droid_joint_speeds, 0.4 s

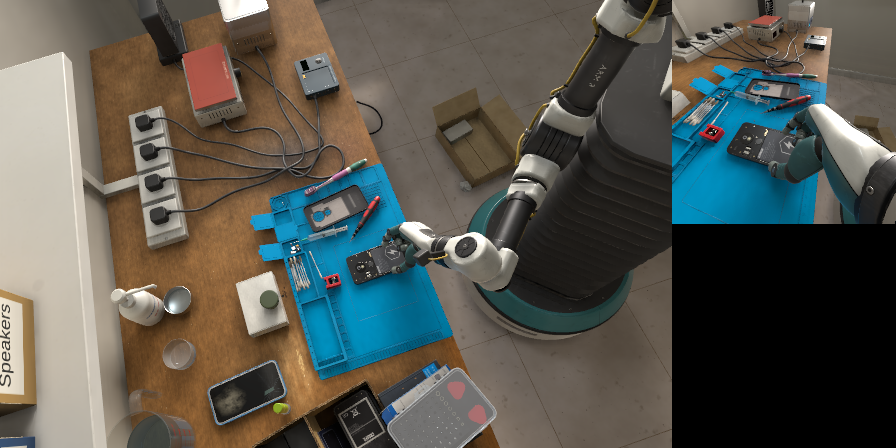R joints 16 4 75 -44 -94 144, 445 -415 31, 41 -39 -83, -71 -71 -2, 32, tips 15 14 124, 15 79 125, 7 43 74, -10 40 66, -22 39 60. Torso joints 348. Camera 760 -298 991, -31 -25 -92, -46 88 -8

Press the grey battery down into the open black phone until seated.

[-0.03, 0.01, 0.02, -0.03, 0.01, -0.05, 0.74, 0.000, 0.010, 0.000, 0.000, -0.012, 0.000, 0.000, 0.000, 0.000, 0.000, 0.000, 0.000, 0.000, 0.000, 0.000, 0.000]
